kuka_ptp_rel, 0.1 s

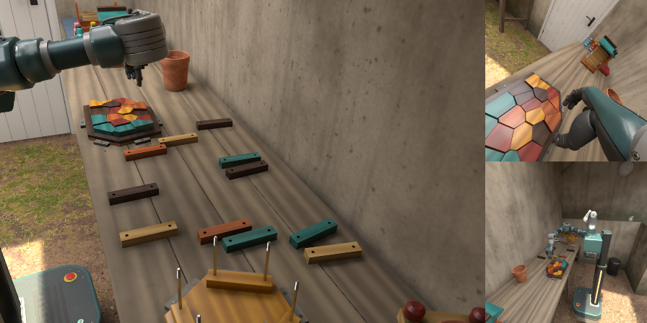R joints 103 23 -101 101 115 -47 -23, 454 126 153, 0 0 -100, -5 100 0, 58, tips 15 10 124, 24 83 126, 7 83 126, -10 41 66, -21 39 59. Torso joints 672. Base. Camera 144 -1131 625, 43 73 -52, 88 -48 5

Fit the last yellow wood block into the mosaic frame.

END
